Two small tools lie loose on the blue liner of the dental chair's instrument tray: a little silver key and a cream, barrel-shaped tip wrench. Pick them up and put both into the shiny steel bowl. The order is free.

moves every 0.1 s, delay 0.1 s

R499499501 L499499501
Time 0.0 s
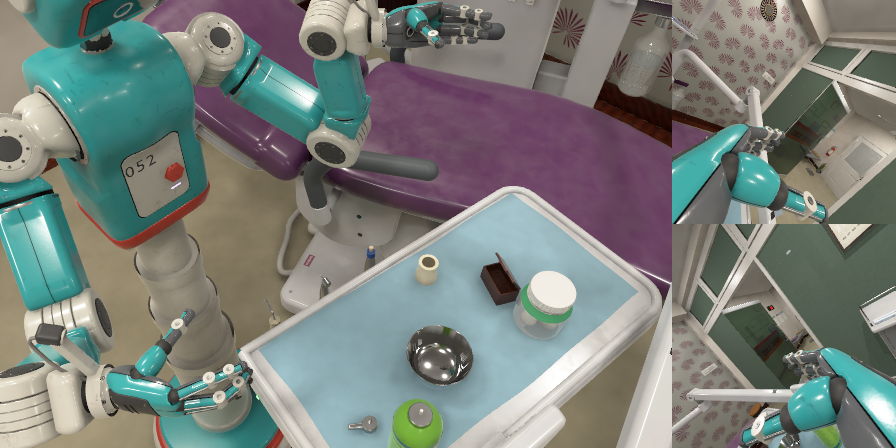C549 R474611310571491570570496429063t510492581i514569582m503570583r492570580l481569568e421649337 L536585392563487424423499436063t510508581i514431582m503430583r492430580l481431568e501642416

R499502501e498502498 L499502501e495506487
R499510501e492510495 L499510501e486515468
R499518500e489518494 L498517500e480521458
R498521500e489520494 L498521500e479520458
R498519501e490519493 L499519501e480515463
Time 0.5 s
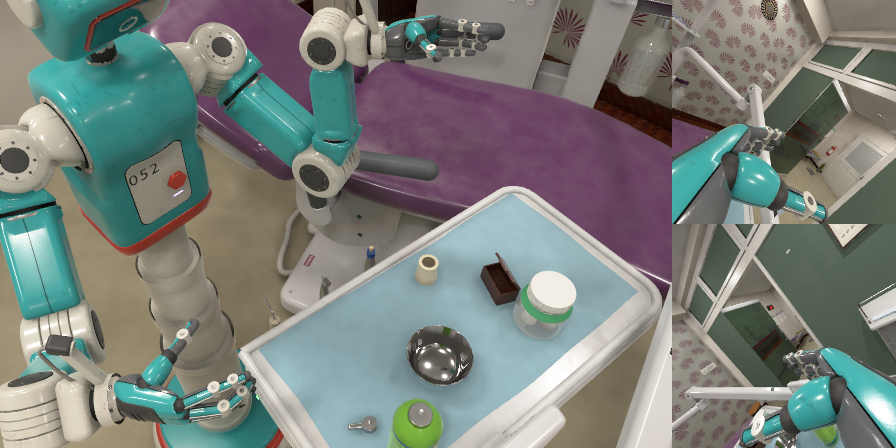C549 R474618310571491570570497429063t510492581i514569582m503570583r492570580l481569568e416656335 L536592392563487424423499436063t510508581i514431582m503430583r492430580l481431568e494649402

R499512502e491513494 L499513501e481506468
Re494504495 L499504502e484498476
Le491497488
hold
hold
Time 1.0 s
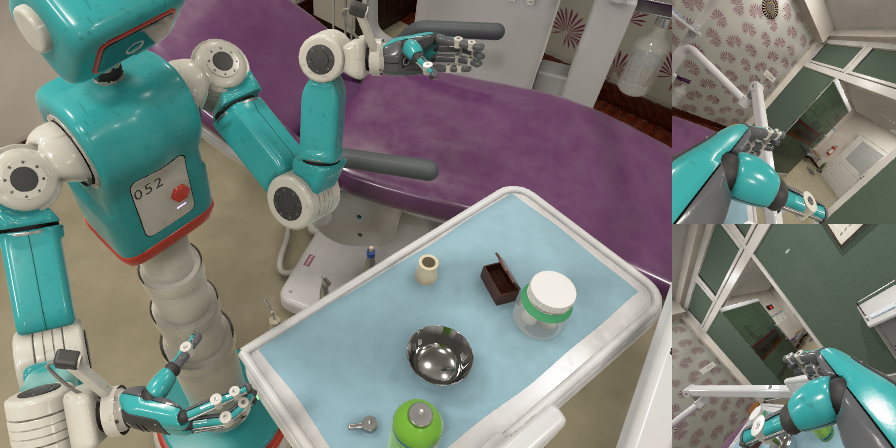C549 R474621310571491570570496429063t510492581i514569582m503570583r492570580l481569568e413659333 L536595392563487424423500436063t510508581i514431582m503430583r492430580l481431568e489649392

hold
hold
Li499500500m500508500r500503501
Li498500500m500525494r500518499l501510504
Li497500500m501537479r501539485l503530501
Li497500500m501531469r502539468l505542485
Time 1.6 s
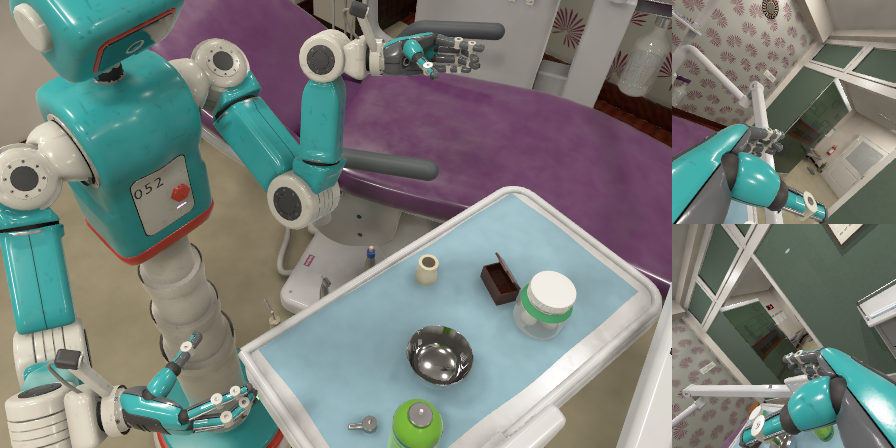C549 R474621310571491570570496429063t510492581i514569582m503570583r492570580l481569568e413659333 L536595392563487424423499436055t510508581i512431582m502455576r492450579l483443572e489649392

Lm502516473r501524465l504532469
Lr501506478l502513472
Lm500501495r500500492l500501486
Lr500500498l500499496
L500501498501501500500t500493501i500509501l500500498
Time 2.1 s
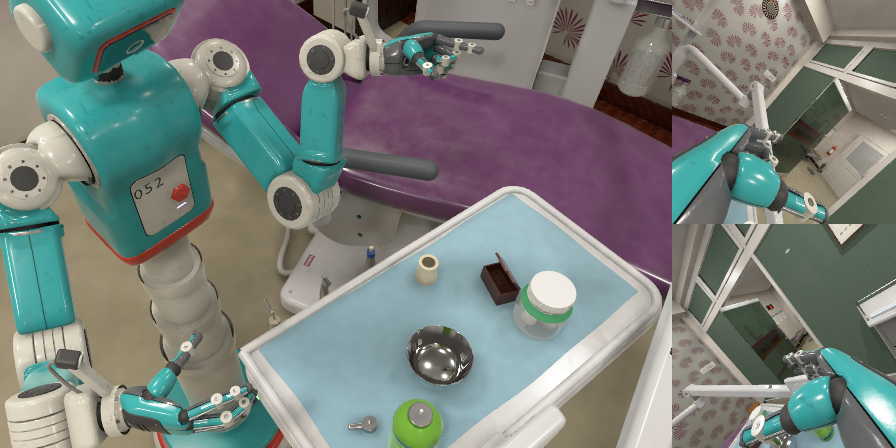C549 R474621310571491570570496429063t510492581i514569582m503570583r492570580l481569568e413659333 L536595392563487424423499436047t510508581i510431582m504471549r493473545l486475541e489650392

L502504489504504501500i500510501r500500499e502505506
L504509478507507502500t500493500i500506500e505509512
L506515468511509503500t500495500i500502500e508512518
L505521462513511504500t500491501i500508501m500500499l500500499e509513522
R499499502 L503527460513512504500t500498500i500501500m501500500e508513524
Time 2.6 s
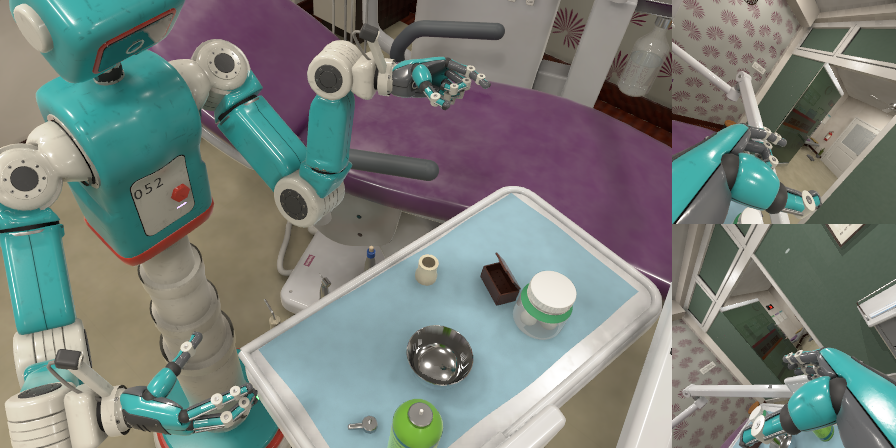C549 R474621310571491570570496429063t510492581i514569582m503570583r492570580l481569568e413659333 L538602378553502415415505447031t510498582i510441583m504471549r493473544l486474540e491654398

L500532461513512504500t500491500i500510500m500500499r500500499e508511525
L497535463513512504500t500503499i500496499m500500501r501500500e507509524
L495537466513511504500r500500501e502508516
L493539468512510504500t500505500r500500501e498508510
L491541470511510504500e494509506
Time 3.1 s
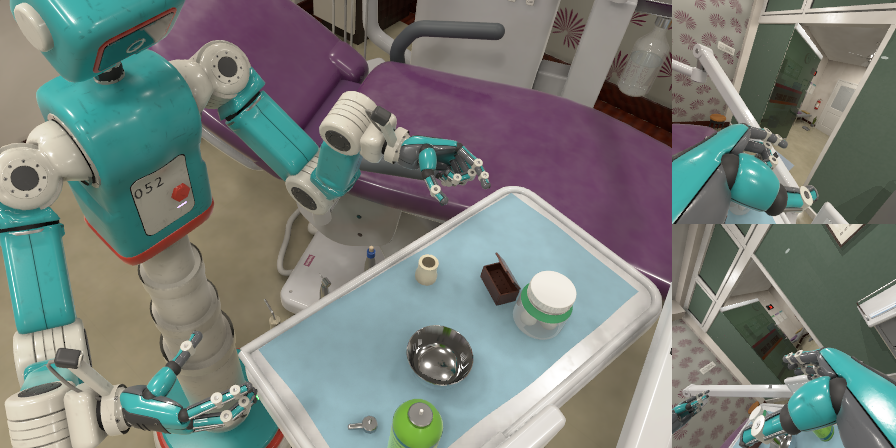C549 R474621310571491570570496429063t510492581i514569582m503570583r492570580l481569568e413659333 L536621358534525410406509467031t510497582i510441583m504471550r494474544l486474539e493660409

L488542472511510504500m500500499e491510503
L486543475511510503500
L485544477511510503500
L484544479510509503500e494507504
L482544482510509503500e498505507
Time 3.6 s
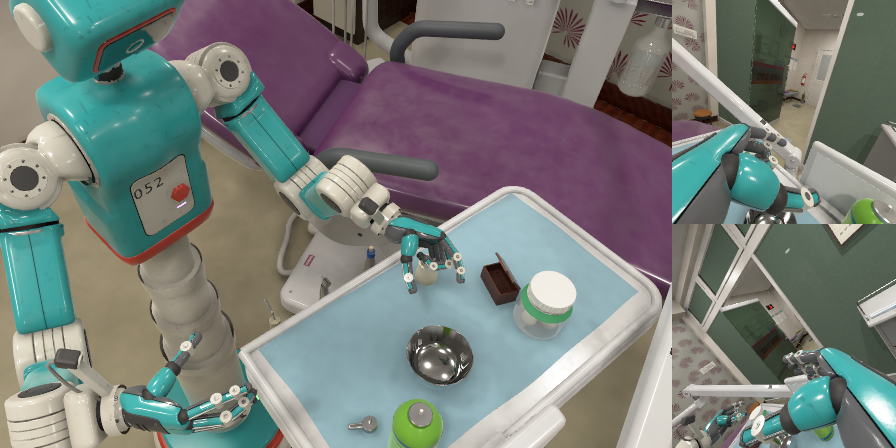C549 R474621310571491570570496429063t510492581i514569582m503570583r492570580l481569568e413659333 L529645344516545412401507485032t510498582i510440582m504471549r494474544l486474539e488665411

L481545484510509503500e496505505
L480546486510509503500
L479545487510509503500
L478545489510509503500e494504499
L479541492509508503500e499501501
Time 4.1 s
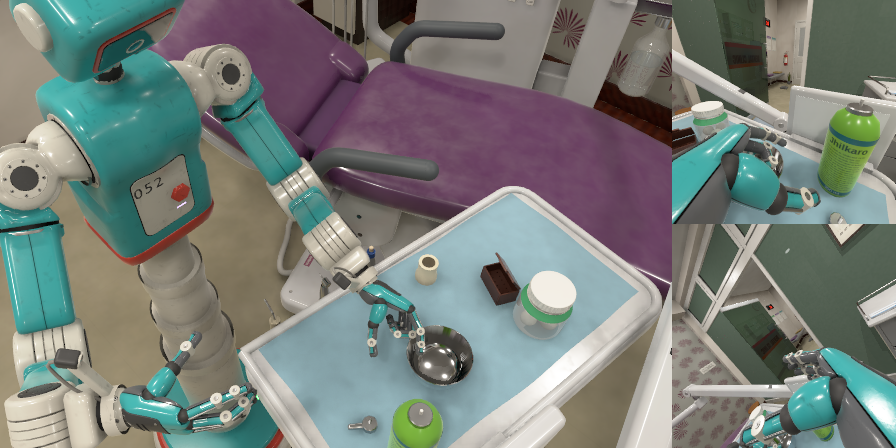C549 R474621310571491570570496429063t510492581i514569582m503570583r492570580l481569568e413659333 L518670336500561421400503503032t510498582i510440582m504471549r494474544l486474539e484669413

L484532495508506503500
L489521498505504502500
L494510499
hold
hold
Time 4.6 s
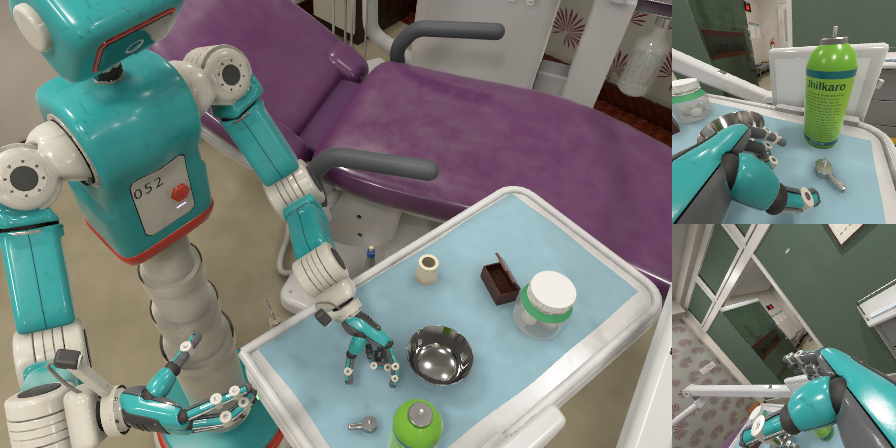C549 R474621310571491570570496429063t510492581i514569582m503570583r492570580l481569568e413659333 L512681334493567426400500509032t510498582i510440582m504471549r494474544l486474539e483669413

L500499502
hold
L500499502
L500499503
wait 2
L499499502
hold
L500499501t500498500i500505500
L499502493t500496500e505495492
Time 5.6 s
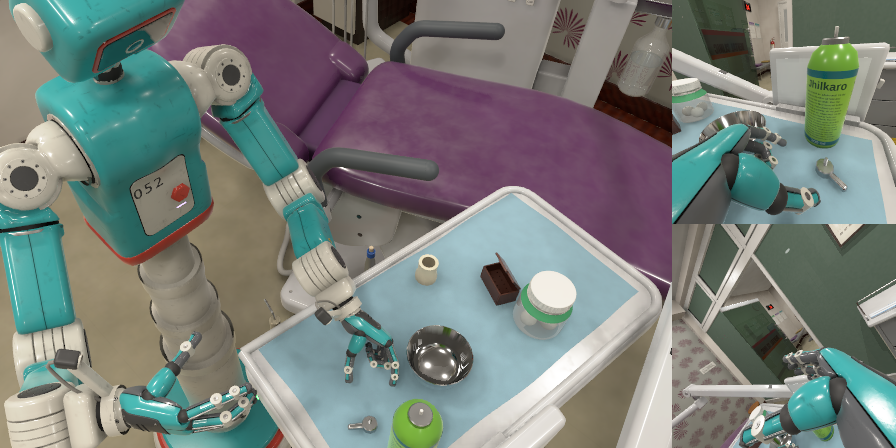C549 R474621310571491570570496429063t510492581i514569582m503570583r492570580l481569568e413659333 L513681335493567426400500509032t510498582i510440582m504471549r494474544l486474539e483670413

L498506484e506491484
L499514480t500496500i500502500e501491480
L499521481t500496500i500506500r500500499
L498519486t500499500i500503500
L498513492t500496500i500505500
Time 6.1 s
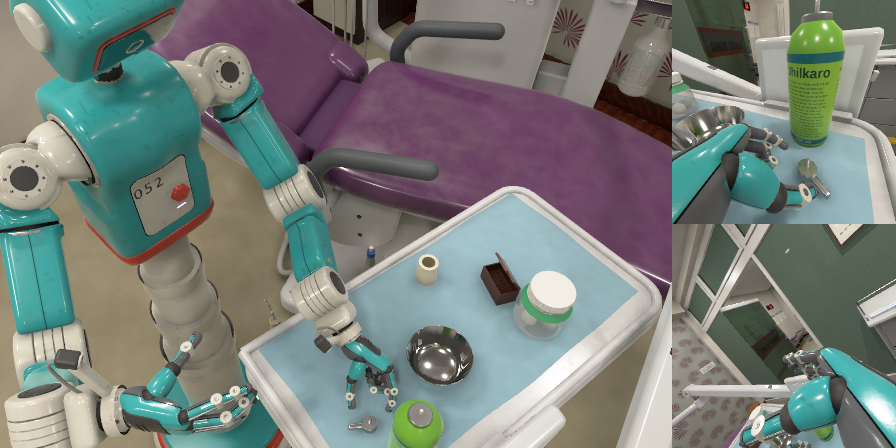C549 R474621310571491570570496429063t510492581i514569582m503570583r492570580l481569568e413659333 L512688326493567426400500509023t510492582i510448583m504471549r494474544l486474539e482667405

L499507497t500496500i500505500
hold
Lt500496500i500504500
Lt500495500i500504500
Lt500495500i500504500
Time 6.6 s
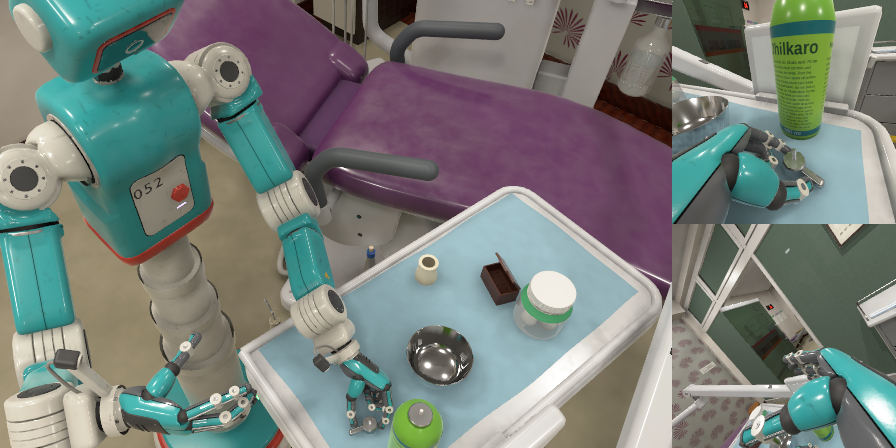C549 R474621310571491570570496429063t510492581i514569582m503570583r492570580l481569568e413659333 L512691324493567426400500509015t510488582i510454583m504471549r494474543l486474539e481666404

Lt500495500i500504500
Li500504500
Lt500495499i500505499
Lt500493498i501506498m500500498r500500499l500499499
L501491503501500500500t500491498i501508498r500500498l501500498
L503480504502500500500t500491498m500500498
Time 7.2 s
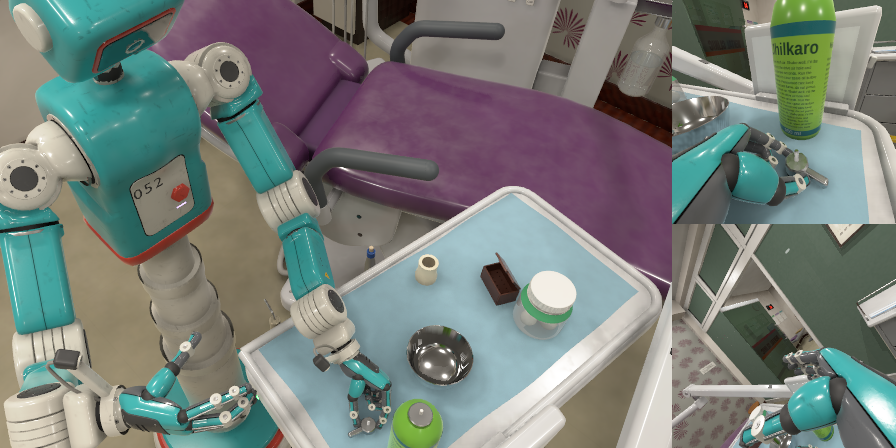C549 R473621310571491570570496429063t510492581i514569582m503570583r492570580l481569568e413659333 L512690324493567426400500509010t510484582i510456583m504471548r494474543l486474538e482666404

L511470509505499500500i501508498m500500498r500500498l500500498
L520465515509498499500t501491498i501509498m500500498r500500498
L528471521511497499500m500500498
L534479525512497499500r500499499l500499499
L538488527512497500500m500500499
